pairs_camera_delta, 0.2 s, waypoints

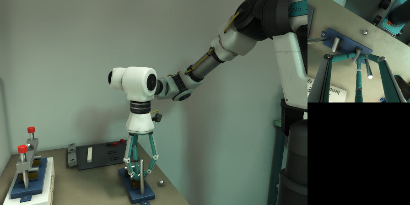R -46 226 693, -3 98 20, 31 20 -93, 6, tips 0 -19 198, 4 2 199, -3 3 199. Base. Camera 416, 0 -98 -21

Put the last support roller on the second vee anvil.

position x=+1 y=+3 z=+2 rotation rx=-0.5 ry=-0.1 rz=+0.4 grip=+14 thumb thumb_x=+0 thumb_y=+17 thumb_z=-5 index index_x=-23 index_y=-13 index_z=-12 middle middle_x=+25 middle_y=-15 middle_z=-13 | base forward=+0 left=+0 turn_left=+0.0
